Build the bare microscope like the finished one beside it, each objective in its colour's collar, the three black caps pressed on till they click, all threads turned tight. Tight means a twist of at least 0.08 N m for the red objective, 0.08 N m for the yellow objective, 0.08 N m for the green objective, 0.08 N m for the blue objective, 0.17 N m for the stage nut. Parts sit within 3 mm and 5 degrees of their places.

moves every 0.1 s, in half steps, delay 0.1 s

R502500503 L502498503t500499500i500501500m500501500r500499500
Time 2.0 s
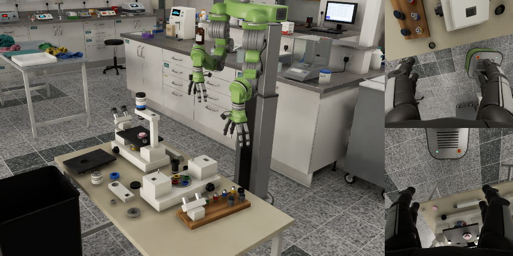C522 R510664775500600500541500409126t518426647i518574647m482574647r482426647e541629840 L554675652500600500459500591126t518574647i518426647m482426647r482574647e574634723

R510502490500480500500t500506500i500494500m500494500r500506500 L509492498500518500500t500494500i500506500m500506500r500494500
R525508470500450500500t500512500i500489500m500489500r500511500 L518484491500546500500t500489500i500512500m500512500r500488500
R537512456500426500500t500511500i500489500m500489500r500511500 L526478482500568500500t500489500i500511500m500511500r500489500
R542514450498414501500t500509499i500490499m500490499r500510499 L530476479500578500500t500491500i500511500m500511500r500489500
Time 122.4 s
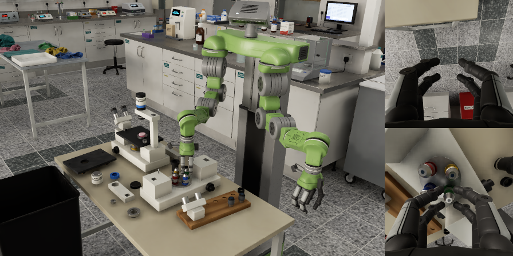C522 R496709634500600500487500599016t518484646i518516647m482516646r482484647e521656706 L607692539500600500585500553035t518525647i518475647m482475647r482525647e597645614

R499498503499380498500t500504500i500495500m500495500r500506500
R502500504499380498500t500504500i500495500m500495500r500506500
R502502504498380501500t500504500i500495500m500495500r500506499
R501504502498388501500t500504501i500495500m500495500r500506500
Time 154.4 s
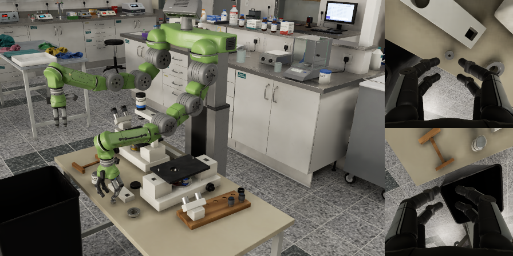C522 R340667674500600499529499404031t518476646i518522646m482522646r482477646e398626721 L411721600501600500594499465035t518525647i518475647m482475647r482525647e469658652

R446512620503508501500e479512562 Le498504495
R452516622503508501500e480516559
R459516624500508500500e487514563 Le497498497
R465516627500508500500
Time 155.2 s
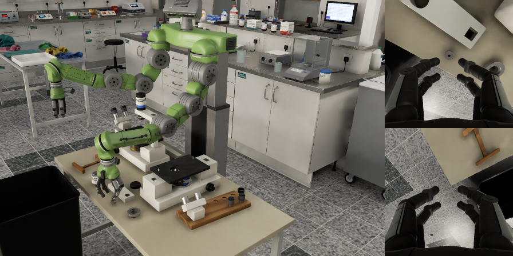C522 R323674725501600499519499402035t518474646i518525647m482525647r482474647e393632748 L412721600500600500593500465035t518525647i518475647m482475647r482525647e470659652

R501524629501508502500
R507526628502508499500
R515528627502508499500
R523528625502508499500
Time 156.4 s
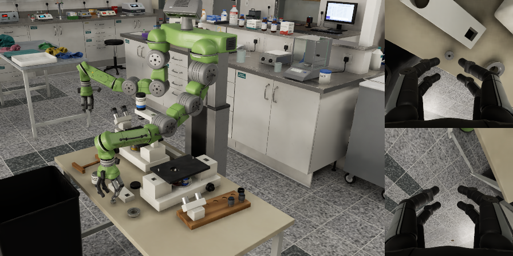C522 R343695799500600500505500400035t518474646i518525647m482525647r482474647e414650780 L412721600500600500593500465035t518525647i518475647m482475647r482525647e469659652

R591544586e563530513 Le497494499
R593544581e562528507
R596546578e561526504
R597546570e556524499
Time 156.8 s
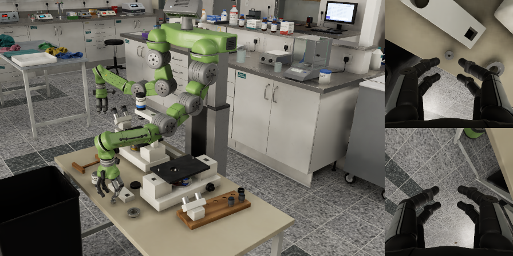C522 R361704817500600499504499400035t518474646i518525647m482525647r482474647e427656783 L412721600500600500593500464035t518525647i518475647m482475647r482525647e469659652

R587540557e549518496
R568530544
R538516527
R516506511
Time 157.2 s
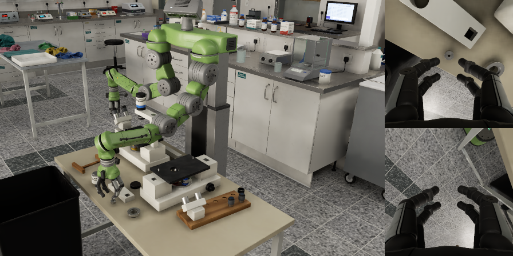C522 R377712828500600499504499400035t518474646i518525647m482525647r482474647e438660783 L412721600500600500593500465035t518525647i518475647m482475647r482525647e469659652

R503500501
hold
hold
hold
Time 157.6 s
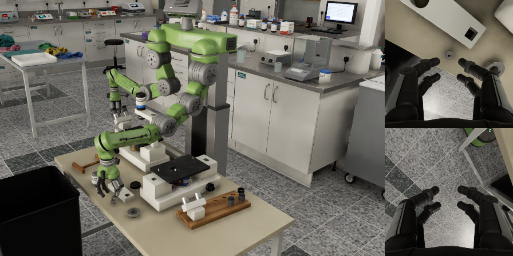C522 R378712828500600500504500400035t518474646i518525647m482525647r482474647e438661783 L412721600500600500593500465035t518525647i518475647m482475647r482525647e469659651

R504498498 L504498498
hold
R504500498 L503500497
hold
hold
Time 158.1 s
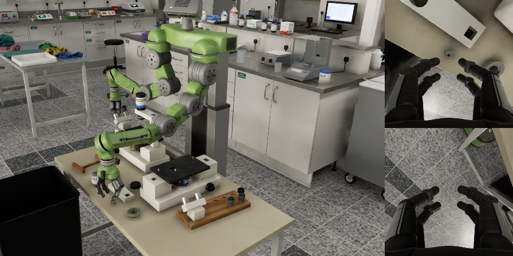C522 R378712828500600500504500400035t518474646i518525647m482525647r482474647e439661782 L412721600500600500593500464035t518525647i518475647m482475647r482525647e469659651

hold
L503520503
L502542504
L501556502
L500550500
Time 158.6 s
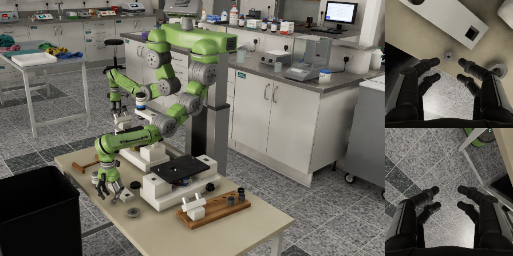C522 R378712828500600500504500400035t518474646i518525647m482525647r482474647e439661782 L412725600501600500594500465035t518525647i518475647m482475647r482525647e469660651

L502530499
hold
hold
Lt500497500i500503500m500503500r500497500
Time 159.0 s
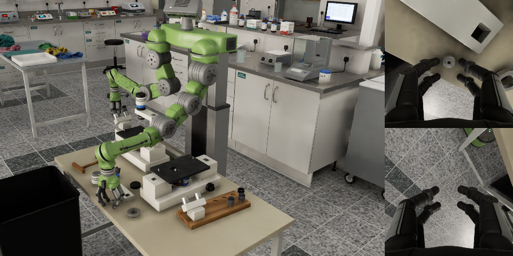C522 R378712828500600500504500400035t518474646i518525647m482525647r482474647e439661782 L412732600501600500593500465035t518525647i518475647m482475647r482525647e469661651

Lt500495500i500505500m500505500r500495500
Lt500495500i500505500m500505500r500495500
Lt500495500i500505500m500505500r500495500
Lt500495500i500505500m500505500r500495500
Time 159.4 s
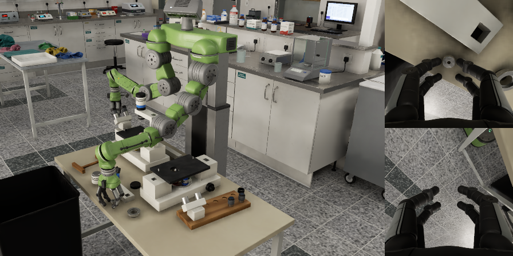C522 R378712828500600500504500400035t518474646i518525647m482525647r482474647e439661782 L412732600500600500593500465026t518521647i518478647m482479647r482521647e469661651

Lt500495500i500505500m500505500r500495500
Lt500501500i500500499m500505500r500495500
Lt500501499i500500499m500505500r500495500
Lm500505500r500495500
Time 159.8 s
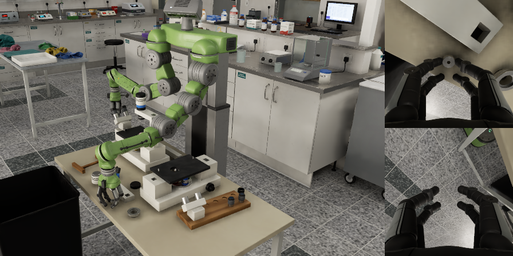C522 R378712828500600500504500400035t518474646i518525647m482525647r482474647e439661782 L412732600500600500593500465022t518518647i518480647m482484647r482516647e469661651

Lm500505500r500495500
Lm500505500r500495500
Lm500505500r500495500
Lm500505500r500495500
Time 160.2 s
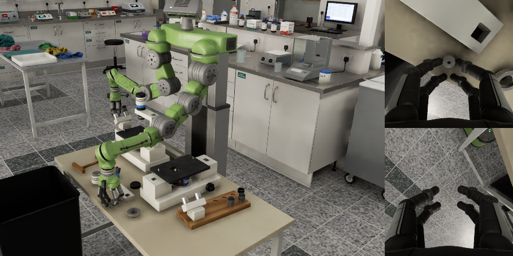C522 R378712828500600500504500400035t518474646i518525647m482525647r482474647e439661782 L412732600500600500593500465023t518519646i518480646m482490647r482510647e469661651

Lt500498500i500503500m500503499r500497499
Lt500494498i500509497m500507496r500493496
Lt500491497i500514496m500512494r500488494
Lt500491497i500513495m500512494r500488494
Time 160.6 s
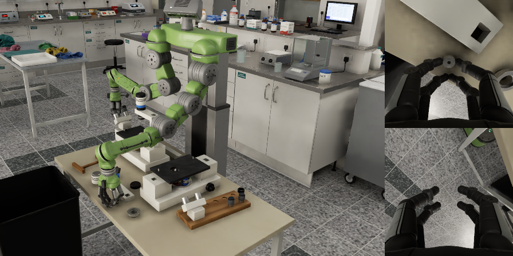C522 R378712828500600500504500400035t518474646i518525647m482525647r482474647e439661782 L412732600500600500593500465021t518518646i518482646m482494646r482506646e469661651

Li500512496
Lt500491497
hold
hold
L503486501
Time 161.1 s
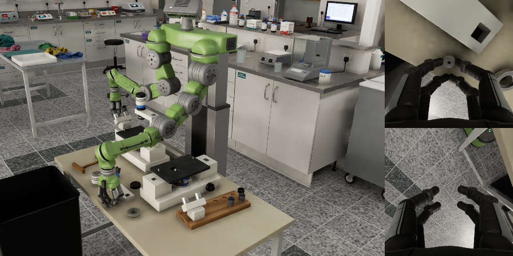C522 R378712828500600500504500400035t518474646i518525647m482525647r482474647e439661782 L412732600500600500593500465019t518517646i518483646m482494646r482506646e469661651

L503468501500496500500
L502446505500478500500
L503430512500456500500
L506410524500434500500
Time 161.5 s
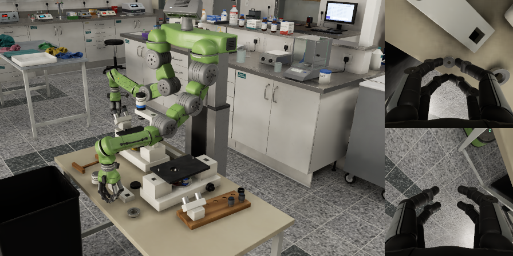C522 R378712828500600500504500400035t518474646i518525647m482525647r482474647e439661782 L412725601500600500597500474019t518517646i518483646m482494646r482506646e469661652

L509396535500420500500
L512390547500414500500
L514392555502412499500
L517398563502412499500
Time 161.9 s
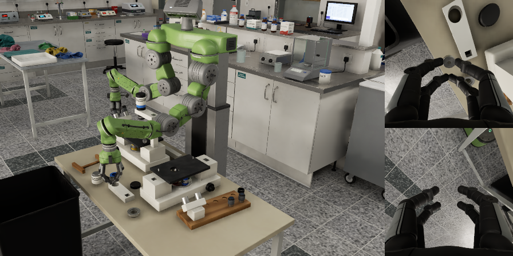C522 R378712828500600500504500400035t518474646i518525647m482525647r482474647e439661782 L413704608499600499596501529019t518517646i518483646m482494646r482506646e471660656

L518404564502416499500
L515420559502428499500
L513438544502444499500
L510466526502466499500
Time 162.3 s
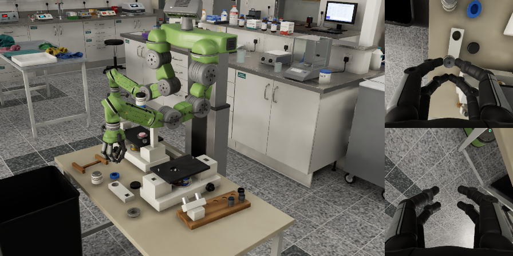C522 R378712828500600500504500400035t518474646i518525647m482525647r482474647e439661782 L416686620499600499567501574019t518517646i518483646m482494646r482506646e474654662

L504488509
hold
hold
Le500484500
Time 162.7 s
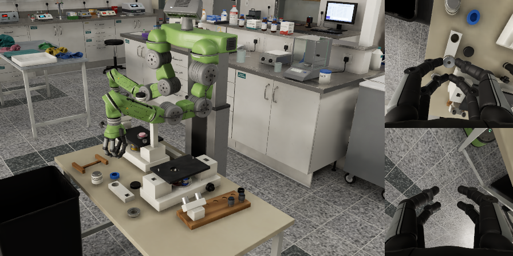C522 R378712828500600500504500400035t518474646i518525647m482525647r482474647e439661782 L417683623500600500559501581019t518517646i518483646m482494646r482506646e476649664

Le502484499
Re500502500 Le503488501
hold
B498502500
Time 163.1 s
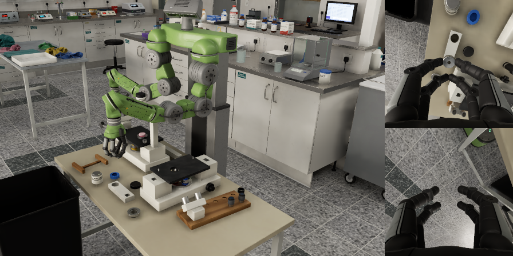C522 R378712828500600500504500400035t518474646i518525647m482525647r482474647e439661782 L417683623500600500559500581019t518517646i518483646m482494646r482506646e476648664

B491509500
B481520500
B471530500
L516494497501500502500 B464538500
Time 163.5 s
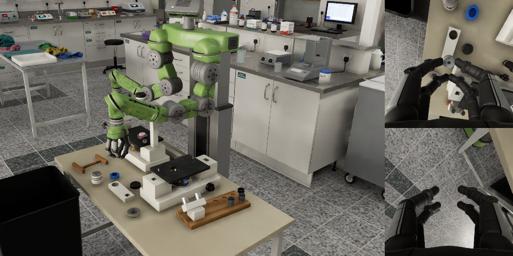C522 R384713827501600500504500400035t518474646i518525647m482525647r482474647e444661782 L422684622501600500559500580019t518517646i518483646m482494646r482506646e481647664

B459544500
B456547499
B456547499
B458544499
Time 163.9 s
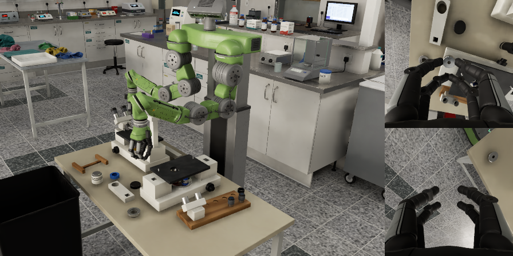C522 R410712823500600500504500400035t518474646i518525647m482525647r482474647e467661778 L449683618500600500559500580019t518517646i518483646m482494646r482506646e504647660

B464538500
B471530500
B480521500
B489511500
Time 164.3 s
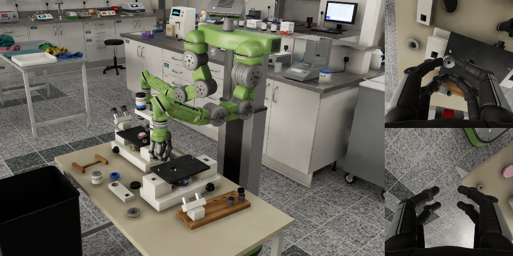C522 R431711820500600500504500400035t518474646i518525647m482525647r482474647e489661775 L469683615499600500559500580019t518517646i518483646m482494646r482506646e526647657

hold
hold
hold
hold
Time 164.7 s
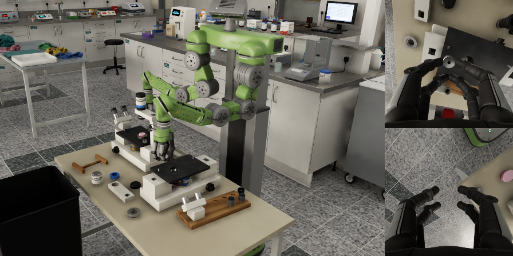C522 R432712820500600500504500400035t518474646i518525647m482525647r482474647e493661774 L470684615500600500559500580019t518517646i518483646m482494646r482506646e530647656

hold
hold
hold
hold
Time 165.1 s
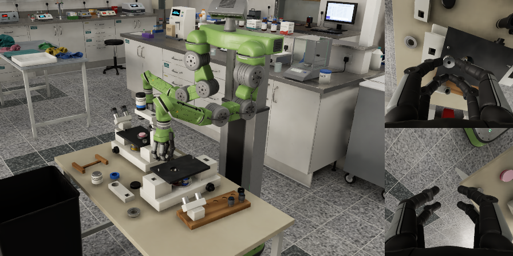C522 R432712820500600500504500400035t518474646i518525647m482525647r482474647e493661774 L471683615500600500559500580019t518517646i518483646m482494646r482506646e530647656

hold
hold
L498512505500484500500
L494526511500470500500e495518504
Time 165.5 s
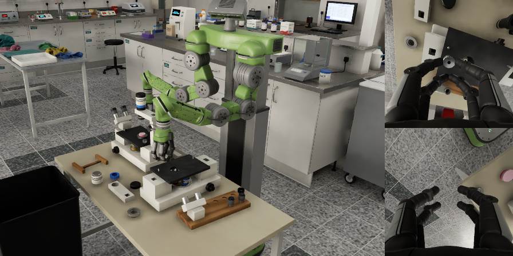C522 R432712820500600500504500400035t518474646i518525647m482525647r482474647e493661774 L470684615500600500559500581019t518517646i518483646m482494646r482506646e530647656

L491534513500464500500
L491530513500468500500
L494516507501480502500
L499504503
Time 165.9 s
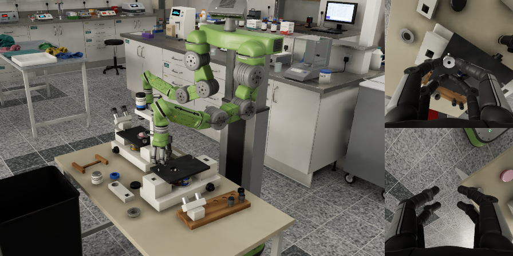C522 R432712820500600500504500400035t518474646i518525647m482525647r482474647e493661774 L468690617501600500538500592019t518517646i518483646m482494646r482506646e529652657

hold
hold
L503500503500488500500
L504502505500474500500
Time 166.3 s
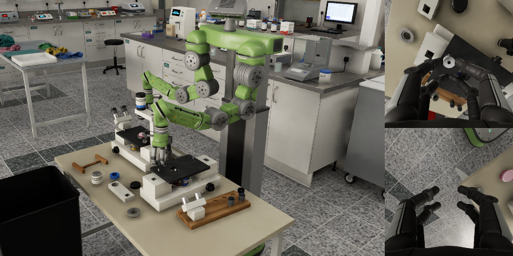C522 R432712820500600500504500400035t518474646i518525647m482525647r482474647e493661774 L468690617500600500537500593019t518517646i518483646m482494646r482506646e529653657

L502502505500466500500
L502502505500466500500
L504502505500466500500
L504504505500468500500
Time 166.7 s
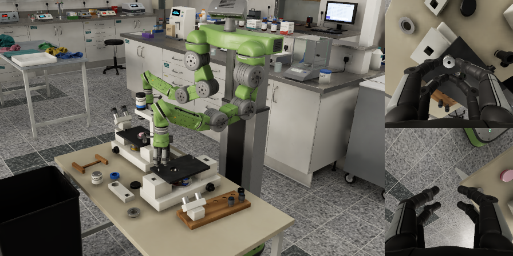C522 R432712820500600500504500400035t518474646i518525647m482525647r482474647e493661774 L468691618500600500517500599019t518517646i518483646m482494646r482506646e529655658

L503510503500480500500
L501514502
L503514501
L503512501
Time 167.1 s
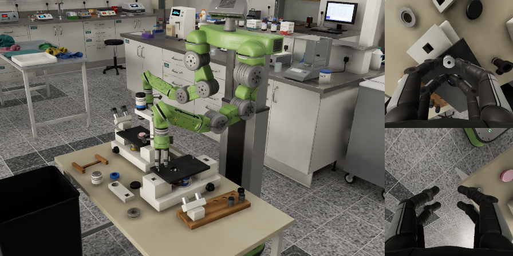C522 R432712820500600500504500400035t518474646i518525647m482525647r482474647e493661774 L468693619500600500502500600019t518517646i518483646m482494646r482506646e529657658

L504514500
L502514499
L502512499
L502508499
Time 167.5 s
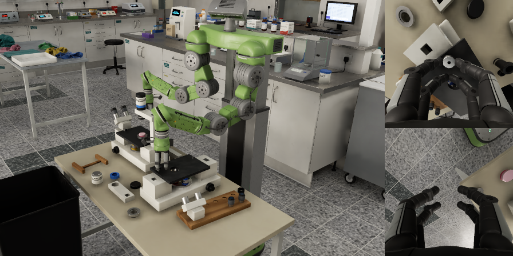C522 R432712820500600500504500400035t518474646i518525647m482525647r482474647e493661774 L468696619500600500502500600019t518517646i518483646m482494646r482506646e529659658

L503504501
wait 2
L502500499
hold
L503500497500524500500
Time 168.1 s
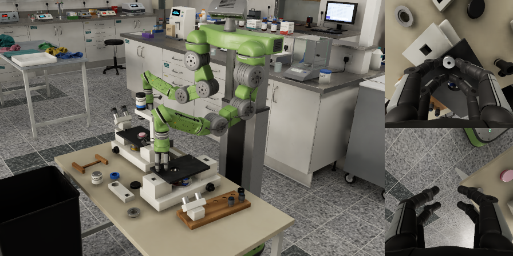C522 R432712820500600500504500400035t518474646i518525647m482525647r482474647e493661774 L468697619500600500502500600019t518517646i518483646m482494646r482506646e529660658

L500500489500570500500
L497500484500606500500
L493500485500618500500
L490500487498620501500
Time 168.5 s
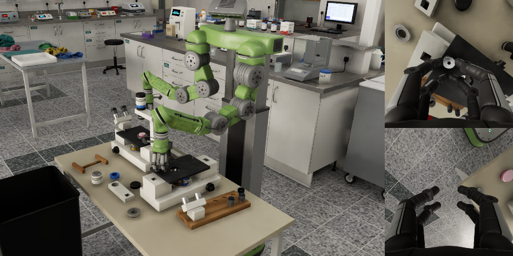C522 R432712820500600500504500400035t518474646i518525647m482525647r482474647e493661774 L468697617500600500543500590018t519517646i518483646m482494646r482506646e529658657

L488500488498620501500
L486500493500620500500
L485500496500620500500
L485500500500620500500
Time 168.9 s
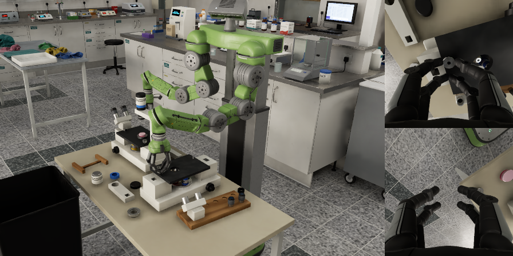C522 R432712820500600500504500400035t518474646i518525647m482525647r482474647e493661774 L465697615500600500596500527018t519517646i518483646m482494646r482506646e527654656

L485500505500620500500
L486500508500622500500
L488500512501622502500
L491500513501620502500
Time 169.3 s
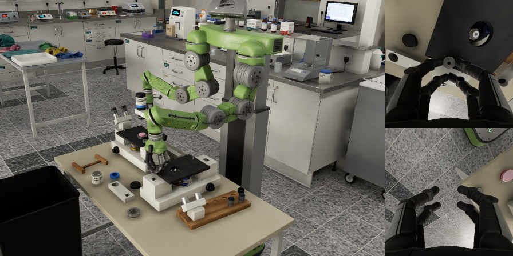C522 R432712820500600500504500400035t518474646i518525647m482525647r482474647e493661774 L461697615501600500584500445018t519517646i518483646m482494646r482506646e525649656

L494500516500620500500
L497500519498620501500
L502500519500620500500
L506500517501620502500
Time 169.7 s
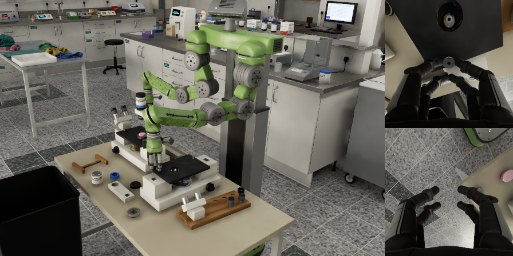C522 R432712820500600500504500400035t518474646i518525647m482525647r482474647e493661774 L460697618500600500513500401018t519517646i518483646m482494646r482506646e525646658

L510500517501620502500
L514500516500620500500
L515500513500620500500
L518500510500620500500
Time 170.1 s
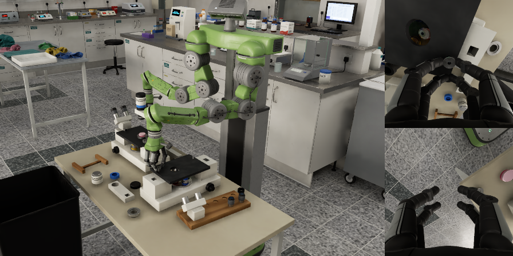C522 R432712820500600500504500400035t518474646i518525647m482525647r482474647e493661774 L461697622500600500434500425018t519517646i518483646m482494646r482506646e527644660

L520500506500622500500e514496507
L521500502500620500500e513500505
L521500497500620500500e512504503
L519500494500620500500e511506500
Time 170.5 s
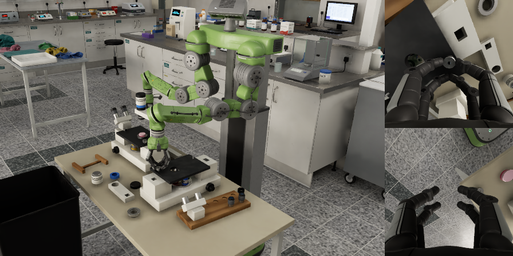C522 R432712820500600500504500400035t518474646i518525647m482525647r482474647e493661774 L464697623500600500400500500018t519517646i518483646m482494646r482506646e531642662

L518500492500620500500e508506499
L517500488500620500500e505502498
L513500485500622500500e504498494
L509500487500596500500e499500494
